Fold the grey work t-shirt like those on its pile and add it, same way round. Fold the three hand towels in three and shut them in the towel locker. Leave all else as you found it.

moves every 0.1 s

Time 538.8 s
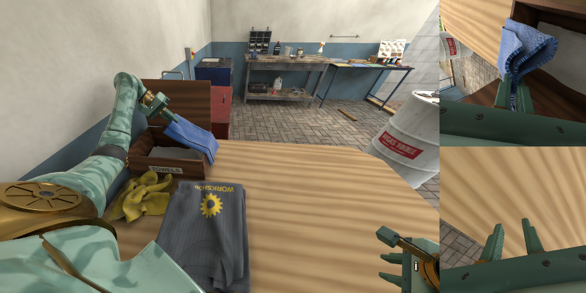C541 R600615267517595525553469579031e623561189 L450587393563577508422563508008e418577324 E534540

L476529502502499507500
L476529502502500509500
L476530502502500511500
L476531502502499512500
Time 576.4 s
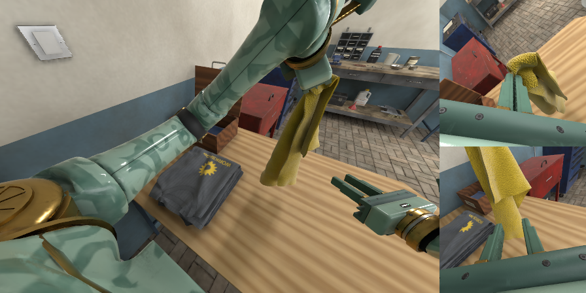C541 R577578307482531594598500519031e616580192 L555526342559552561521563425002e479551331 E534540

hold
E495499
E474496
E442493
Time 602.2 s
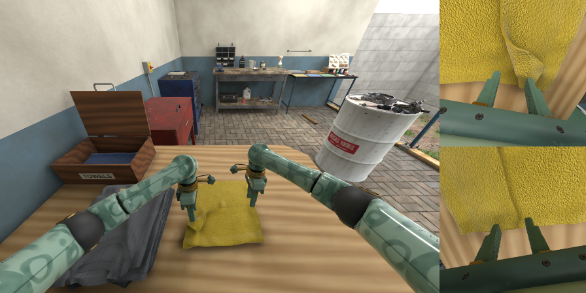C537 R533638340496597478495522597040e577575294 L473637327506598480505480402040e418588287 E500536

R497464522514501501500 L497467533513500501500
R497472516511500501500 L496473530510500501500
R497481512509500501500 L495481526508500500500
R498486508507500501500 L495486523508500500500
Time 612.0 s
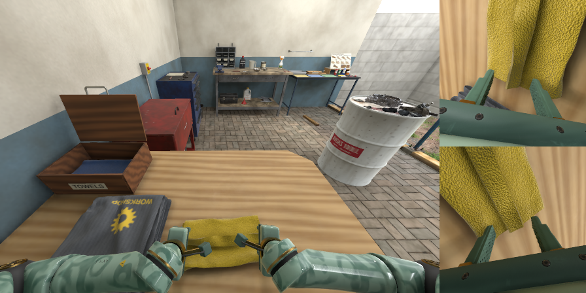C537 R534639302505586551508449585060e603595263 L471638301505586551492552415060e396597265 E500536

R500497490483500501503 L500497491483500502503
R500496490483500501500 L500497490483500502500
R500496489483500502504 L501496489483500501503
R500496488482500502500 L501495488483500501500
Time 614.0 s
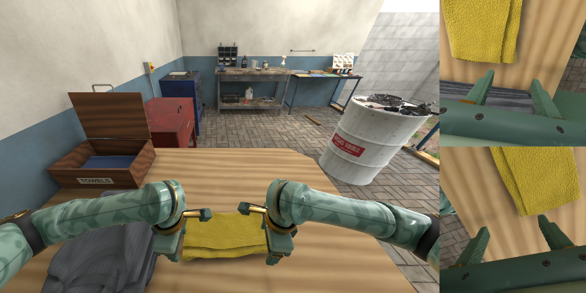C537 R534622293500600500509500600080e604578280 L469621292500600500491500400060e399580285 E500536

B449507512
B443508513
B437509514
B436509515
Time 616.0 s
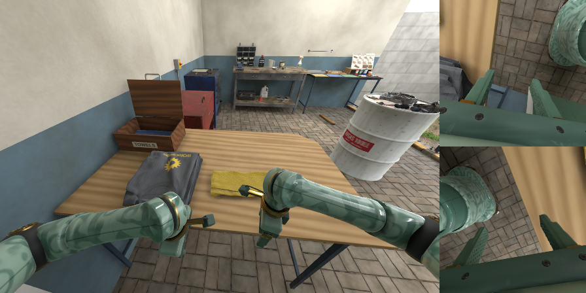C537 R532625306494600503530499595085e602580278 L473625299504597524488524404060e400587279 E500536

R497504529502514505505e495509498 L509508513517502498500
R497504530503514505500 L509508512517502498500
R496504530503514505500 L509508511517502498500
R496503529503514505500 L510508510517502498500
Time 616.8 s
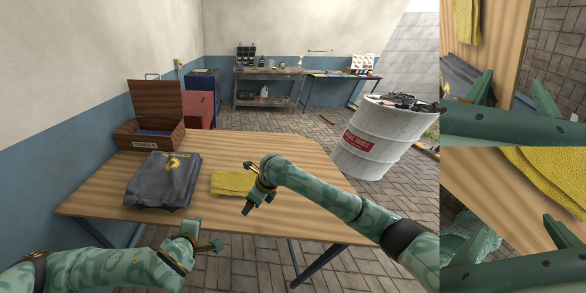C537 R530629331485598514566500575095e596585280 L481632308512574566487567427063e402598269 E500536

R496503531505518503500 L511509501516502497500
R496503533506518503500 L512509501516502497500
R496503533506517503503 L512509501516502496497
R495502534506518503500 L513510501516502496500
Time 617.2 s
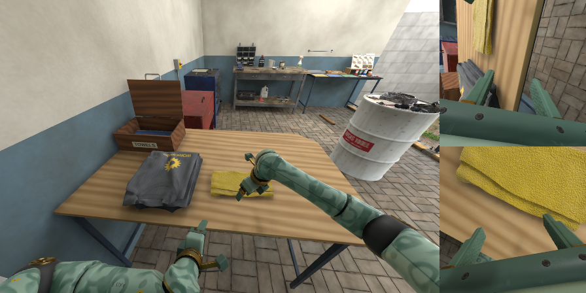C537 R528631344486596524583498555098e590586282 L486635308517556581489583445060e404601267 E500536

R495502533506518503500 L513510500515501497500
R496503532506518503500 L513510500515501497500
R496503530506518503500 L513510500516502497500
R497503528506518502500 L512509500516502497500e512506499
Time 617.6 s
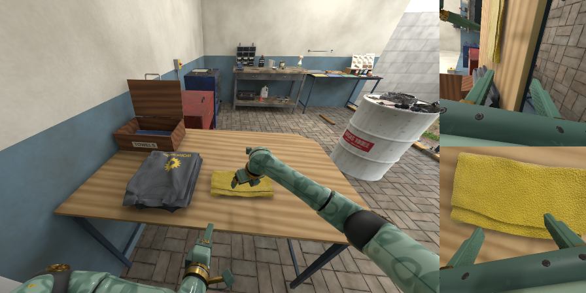C537 R527632358491593535595498531098e582587285 L492640309521535591492594465060e409605265 E500536

R497504525505518502500 L511508499515502496497e513506500
R498505521505518503503 L510506500515502497497
R499506517506517503500 L509505500515502497500
R500509513505513502500 L508504502513501497500
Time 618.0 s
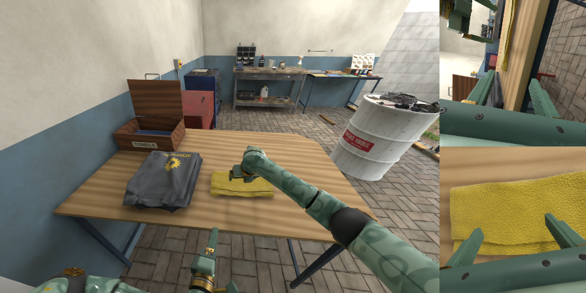C537 R526635366497590543600500506101e575588287 L496643309524513596497599487057e415608264 E500536

R500513510504510501500 L507505504510500498500
R500517508503508500500 L506504508509500498500
R501518505503506500500 L506503509508501498500
R500511502502503500500 L503502506505501499500
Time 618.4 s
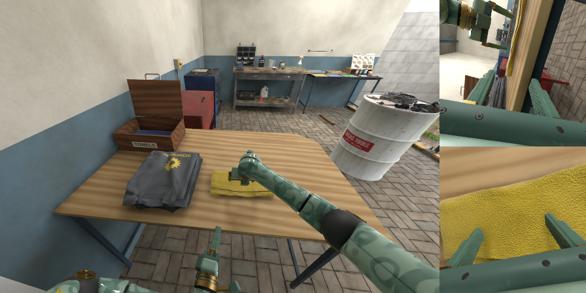C537 R527642369502588547600500496101e570589287 L499644312525500597500600500057e421610263 E500536

hold
hold
R500500500
hold
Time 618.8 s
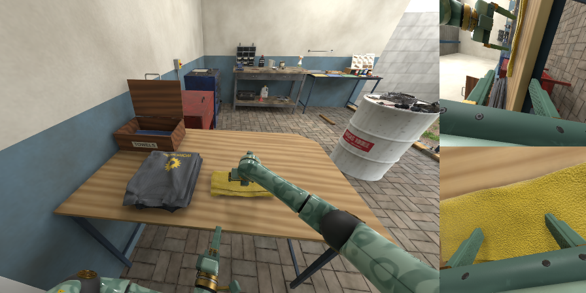C537 R527643369502588547600500496101e570590287 L499644312525500597500600500057e421610263 E500536

hold
R500503499
R500507499500501500500
R500509500
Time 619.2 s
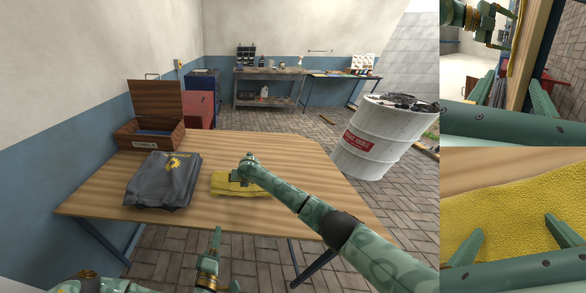C537 R527645369503588547600500495101e570590287 L499644312525500597500600500057e421610263 E500536

R499507500
hold
R500501499500500500497
R500500500500500500509
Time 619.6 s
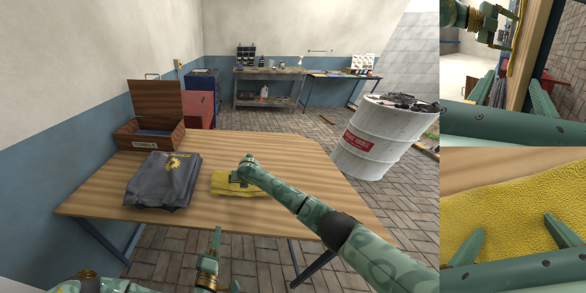C537 R527646369503588547600500495098e569591286 L499644312525500597500600500057e421610263 E500536

R500500500
hold
hold
hold
R499500498499497500500
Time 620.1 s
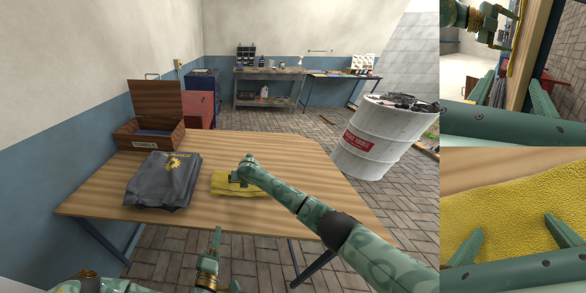C537 R527646369503588547600500495100e569590286 L499644312525500597500600500057e421610263 E500536

R498501497498493500500
R497501497497491500500
R496500496496490500500
R496500495496488500500
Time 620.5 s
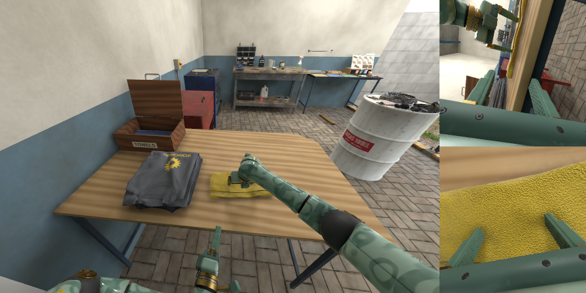C537 R525646368497591542600499509100e570590287 L499644312525500597500600500057e421610263 E500536

R496500495496486500500
R496500494495486499500
R496500494495486499500
R495501494495486499500
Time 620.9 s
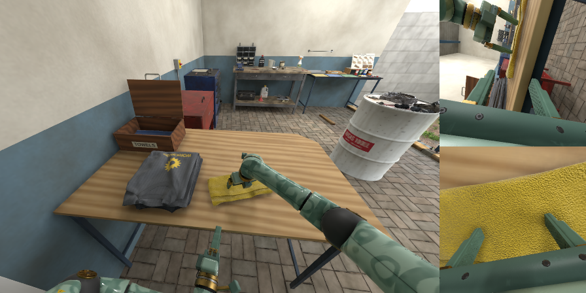C537 R524646365490593534596500529100e571588288 L499644312525500597500600500057e421610263 E500536

R495501495496486498500
R495500495496486498500
R495500494495486498500
R495500494495486498500
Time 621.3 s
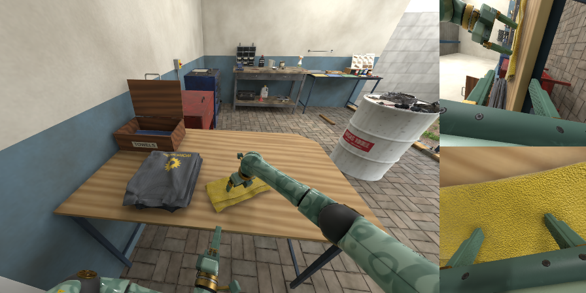C537 R522647363486596525587500549100e569587289 L499644312525500597500600500057e421610263 E500536

R495501494496486497500
R496501494497487497500
R496500494496487497500
R495500495496486497500
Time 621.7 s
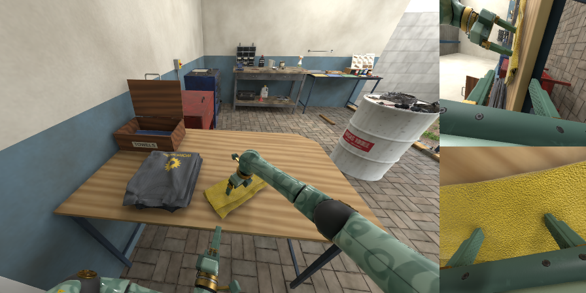C537 R520647361486598517576500565100e566585291 L499644312525500597500600500057e421610263 E500536

R495501495497486496500
R496501494497486496500
R496501494497486496500
R496501494497487496500
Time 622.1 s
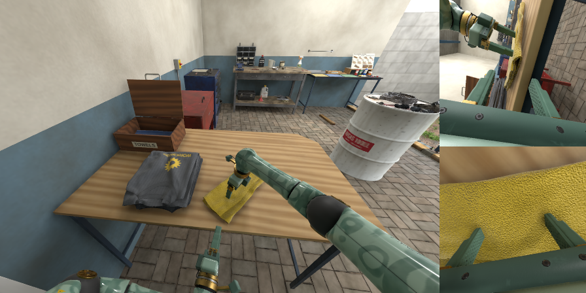C537 R518647359489599509561499579100e562583292 L499644312525500597500600500057e421610263 E500536

R495501494497487496500
R495501494497486496500
R495501494498486496500
R496501494498486495500
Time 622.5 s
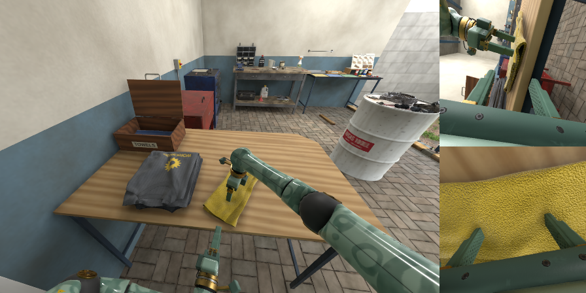C537 R516647356493600503543500590100e557581294 L499644312525500597500600500057e421610263 E500536

R496501494498486495500
R495501494499486495500
R495501493499487496500
R495501490499489497500
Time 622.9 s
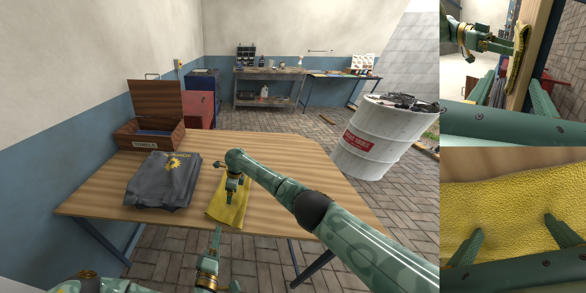C537 R514647354499600500525500597100e553580294 L499644312525500597500600500057e421610263 E500536

R495501488500491499500
R494501486500493500500
R495501485500495500500
R494501485500497500500
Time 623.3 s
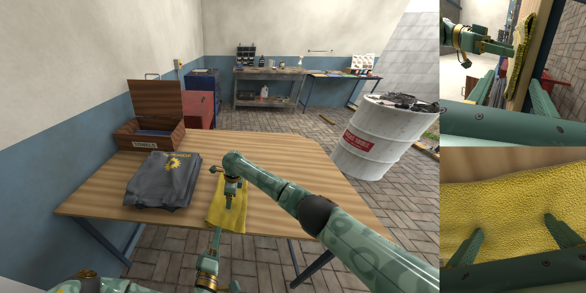C537 R512647348500600501515499599100e556583293 L499644312525500597500600500057e421610263 E500536

R495501486
R497502491
hold
R500501499
hold
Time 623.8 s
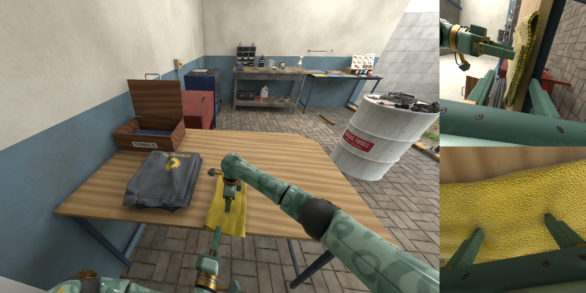C537 R510647346500600500514500599100e558585291 L499644312525500597500600500057e421610263 E500536

R500501498500500500500
R499501496 L500499500
R498501494 L501499502
R497501493
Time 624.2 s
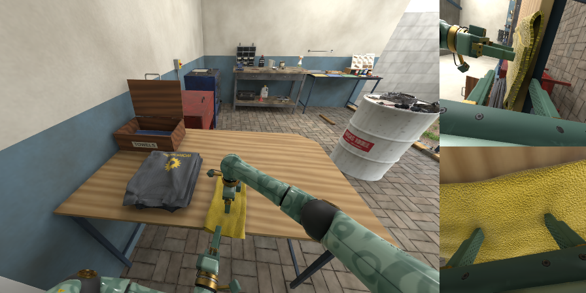C537 R510647344500600500514500599100e558585291 L499644313525500597500600500057e421610263 E500536

R496501492 L500500502
R496501492500500500500
R496501492 L500499501
R497501493 L500499501
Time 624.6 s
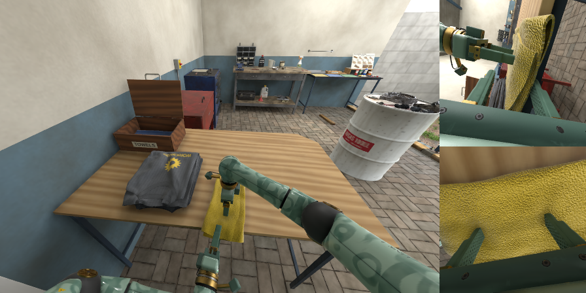C537 R508647341500600501513499599100e559586290 L499644314525500597500600500057e421610264 E500536

R497501493 L500499501
R498501495
L500499500
hold
hold
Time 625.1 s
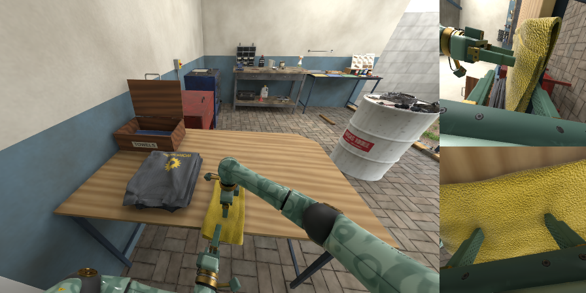C537 R507647340500600501514499599100e559587290 L499644314525500597500600500057e421610264 E500536

L500500499500500500495
hold
L500501498500500500495
R499501499500500500500 L500502498
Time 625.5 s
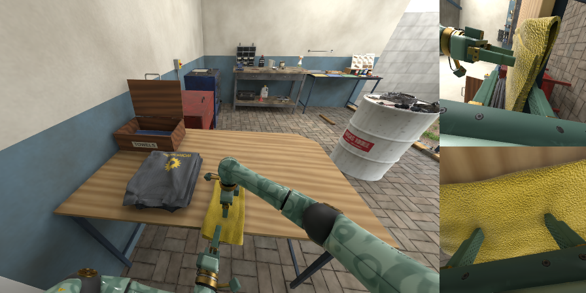C537 R507647340500600500514499599100e559587290 L499644314525500597500600500047e421610264 E500536

L500503499500500500495
L500504500
R500501500 L500504500500500500495
L500503499
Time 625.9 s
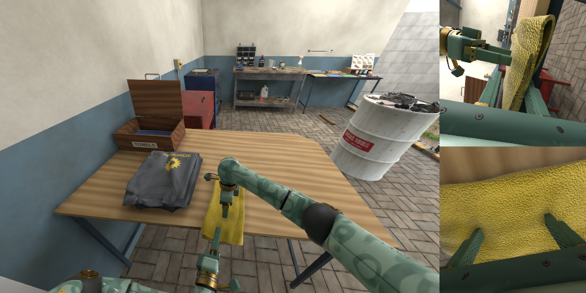C537 R507647340500600500513500599100e559587290 L499646313525500597500600500037e422610263 E500536

L500501499500500500495
hold
L500500500500500500495
hold
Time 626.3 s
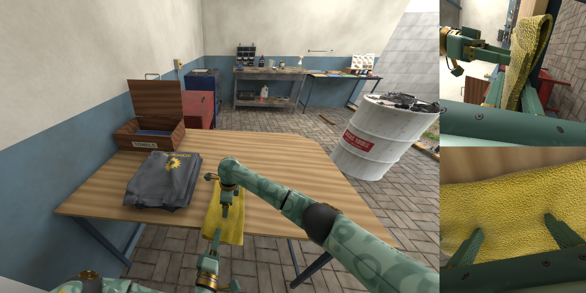C537 R507647340500600500513500599100e559587290 L499646313525500597500600501027e422610263 E500536

L500500500500500500495
hold
L500500500500500500495
hold
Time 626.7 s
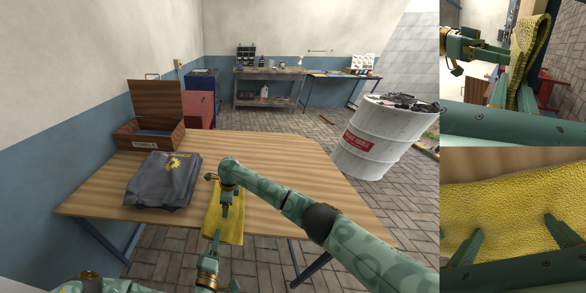C537 R507647340500600500513500599100e559587290 L499646313525500597500600501017e422610263 E500536

L500499500500500500495
R500501499500500500490
R502487499e507493504 L500500500500500500496
R505466499500501500490
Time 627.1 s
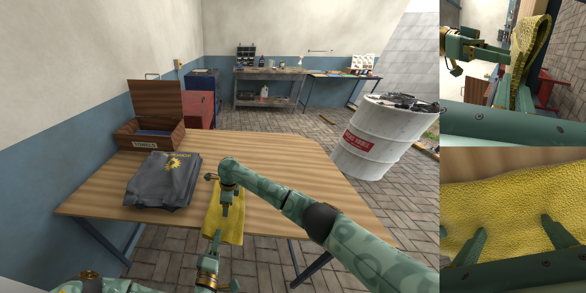C537 R508645339500600500513500599090e560586291 L499646313525500597500600500009e422610263 E500536

R510458499501501500492 L501500499500500500497
R513466498503500500487
R515476497505499500500
R517479496505498500492
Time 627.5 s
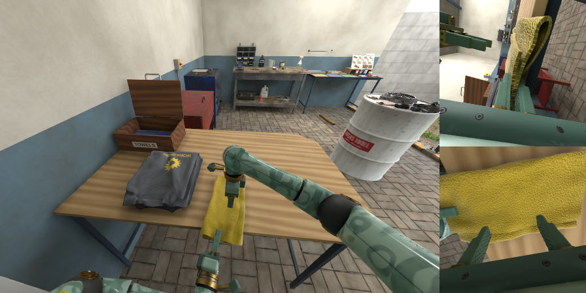C537 R512631339500600505513495599076e569581292 L499647313525500597500600500008e422610263 E500536

R520482493505498500500
R522483492505498500492
R525485490505498499500
R527486488505498499493
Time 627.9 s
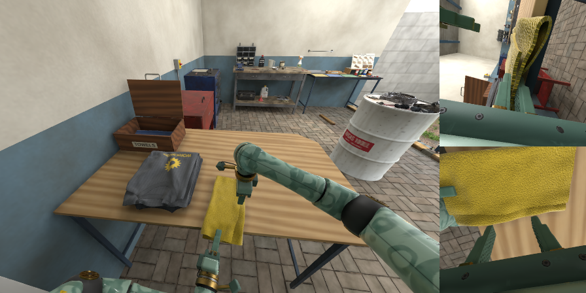C537 R521624336500599513509487599060e581580290 L499647313525500597500600500008e422610263 E500536

R529487486505498499500
R532488485505498500493
R534490483504498500500
R536492482504498499492e536498477
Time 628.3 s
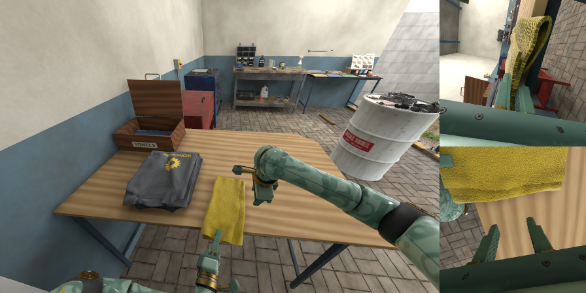C537 R535619329500598520506480598046e596578284 L499647313525500597500600500008e422610263 E500536

R539494480505498499500
R541495479505498499493
R544496477505498499500
R545497476505498500500
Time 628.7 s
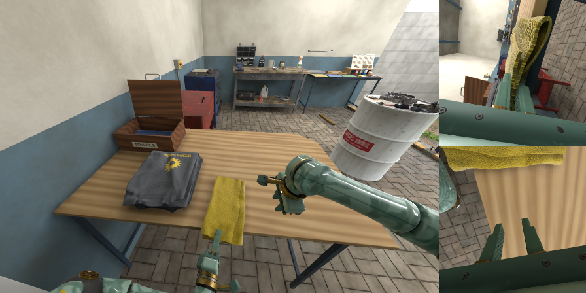C537 R552617320500596528502472596031e613576270 L499647313525500597500600500008e422610263 E500536

R535498481504498500500
R517499491
hold
hold
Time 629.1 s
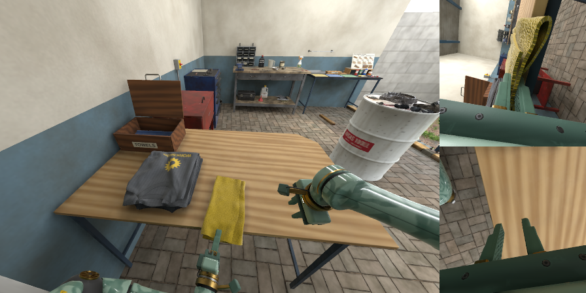C537 R561616315500595531500469595031e622573260 L499647313525500597500600500008e422610263 E500536

hold
L501487502
L501476504499500500500e492493511
L501470507
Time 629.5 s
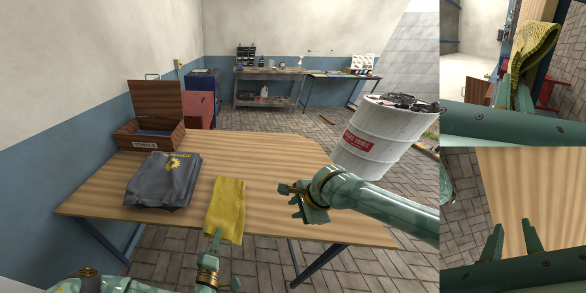C537 R561616315500595531500469595031e622573260 L499642314525501597500600499008e420609265 E500536

L502468510499500500500
L503465513498499500500
L503464516497498501500e496488515
L503462521497498501500e498486518
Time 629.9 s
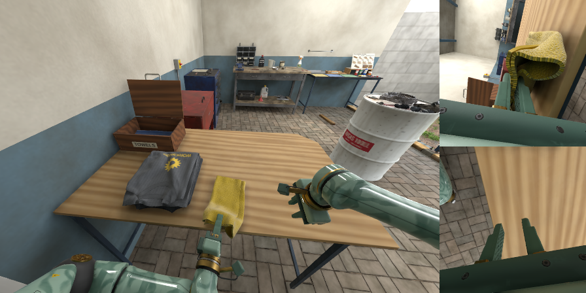C537 R561616315500595531500469595031e622573260 L500627319524504597499600496008e418604271 E500536

L504460524497498500500e499485519
L503460525497499500500
L503459524496498501500
L501459523493496501500
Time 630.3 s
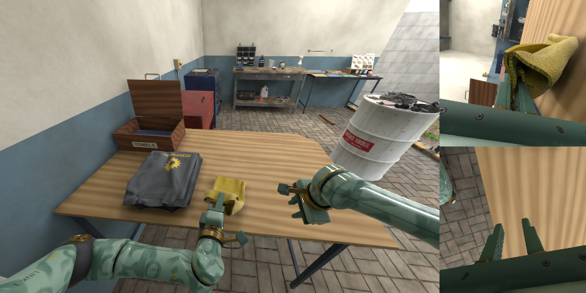C537 R561616315500595531500469595031e622573260 L502610330521510597498599490008e418598278 E500536

L499461522490495501500e507488515
L496461523489495501500e509487516
L494461523489494501500e511488514
L492462521489494501500e514489512
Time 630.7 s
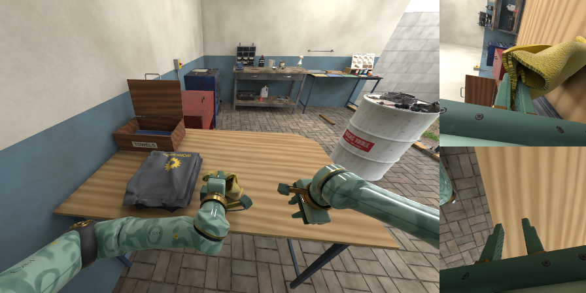C537 R561616315500595531500469595031e622572260 L500594340513525596497597475008e421593284 E500536

L490461519488494502500e517489512
L489462516488494501500e520491511
L488463513489495501500e521491511
L487463511490498501500
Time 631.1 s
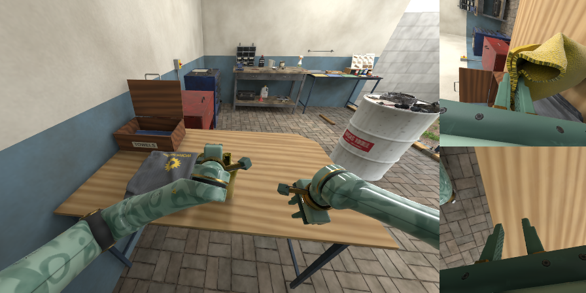C537 R561616315500595531500469595031e621573260 L496578347505541591498591459008e429589289 E500536

L485463509492501501500
L481463508493503501500
L477464508493503500500
L474464508493503500500e496481510
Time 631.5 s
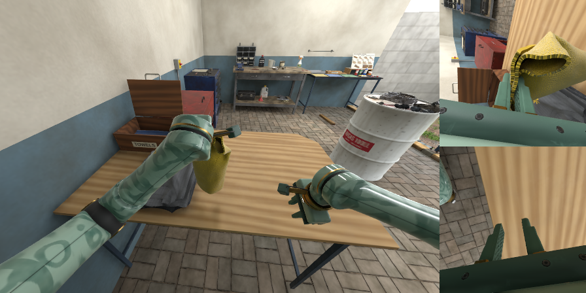C537 R561616315500595531500469595031e622572260 L488562351508552585495586448008e431583293 E500536

L471464507493503501500
L468465505493504501500e490475511
L470469503494503501500e478469511
L480480502496502500500e479475507
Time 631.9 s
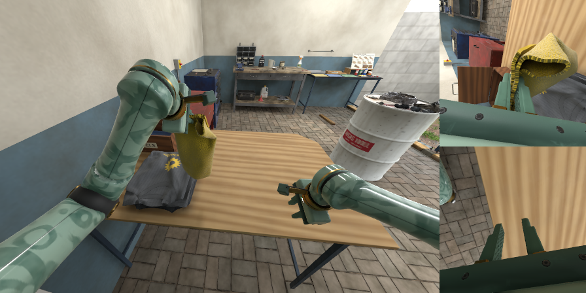C537 R561616315500595531500469595031e621573260 L475548354511560579491580441008e425572298 E500536

hold
hold
hold
L500499499
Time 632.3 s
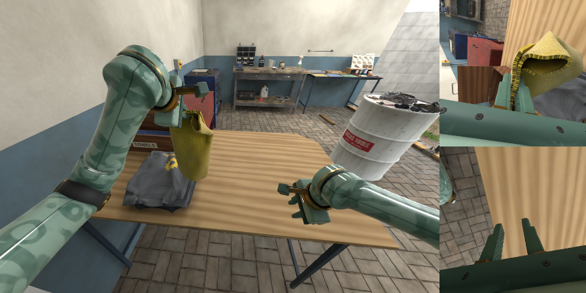C537 R561616315500595531500469595031e621572260 L473546354512561578491579439008e423569298 E500536

hold
hold
L500500500
hold
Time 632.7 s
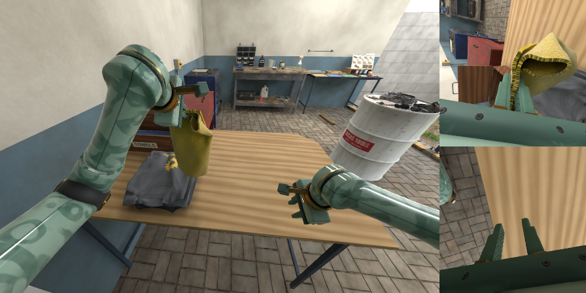C537 R561616315500595531500469595031e622573260 L473546354512561578491579440008e423569298 E500536

hold
hold
hold
hold
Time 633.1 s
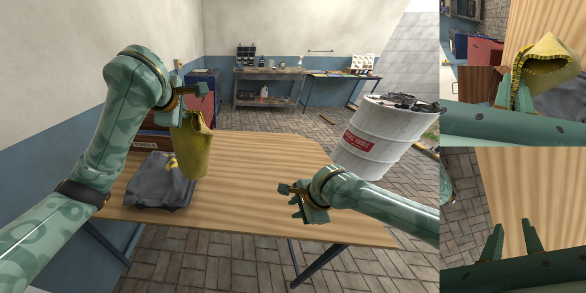C537 R561616315500595531500469595031e622573260 L473546354512561578491579440008e423569298 E500536

hold
hold
hold
hold
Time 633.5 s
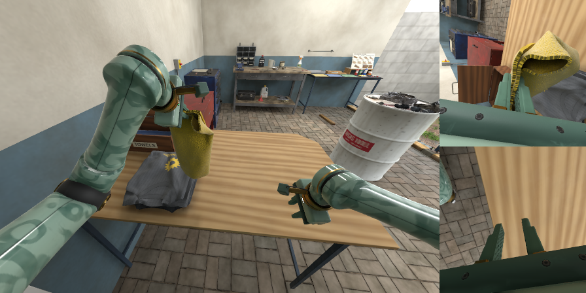C537 R561616315500595531500469595031e622572260 L473546354512561578491579440008e423569298 E500536

hold
hold
hold
hold
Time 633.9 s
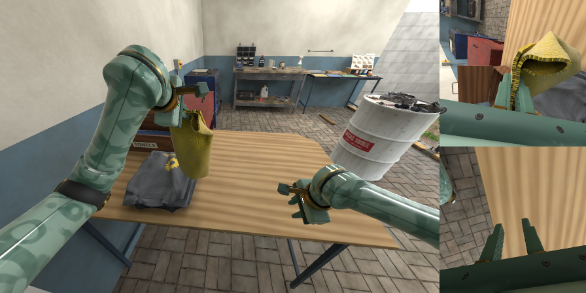C537 R561616315500595531500469595031e622572260 L473546354512561578491579440008e423569298 E500536

hold
hold
hold
hold
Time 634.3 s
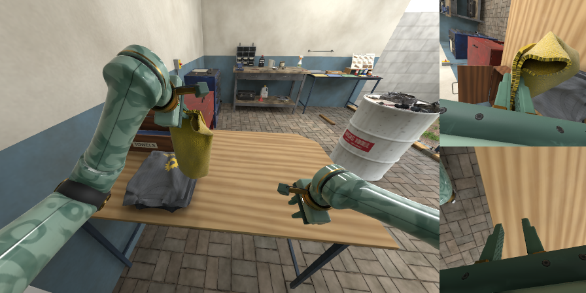C537 R561616315500595531500469595031e622572260 L473546354512561578491579440008e423569298 E500536

hold
hold
hold
hold
